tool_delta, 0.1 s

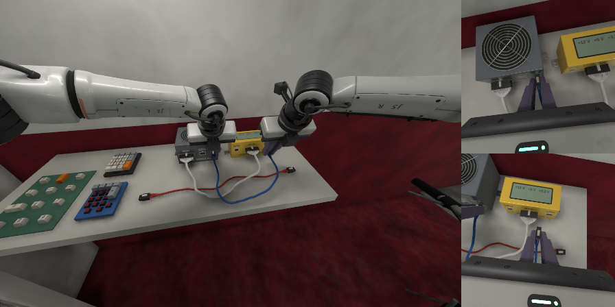R 129 307 423, -9 87 49, 99 1 17, 13. L -63 335 447, -8 87 49, 99 0 16, 13. Base. Head -6 37. Camera 386, 0 60 80, 100 0 0

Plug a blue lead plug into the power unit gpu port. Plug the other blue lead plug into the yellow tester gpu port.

R500500501500500500487 L512499508500502500487 B500500500 E500500
